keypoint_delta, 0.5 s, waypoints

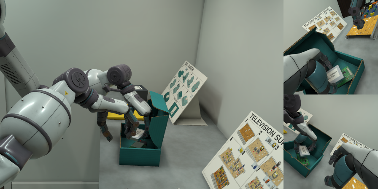R -42 448 914, 20 97 14, 95 -23 23, 43, tips 22 26 153, 30 89 155, 6 89 154. L 27 530 1110, -1 100 0, -91 -1 42, 50, tips 21 -21 153, 30 -91 154, 6 -92 154. Base. Camera 1439, 3 31 95, 100 -8 0

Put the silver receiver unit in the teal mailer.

R500499500500501500500501500t500500500i500499500m500500500 L500526500515500494488499507t501485498i500510498m500505499 B500500500
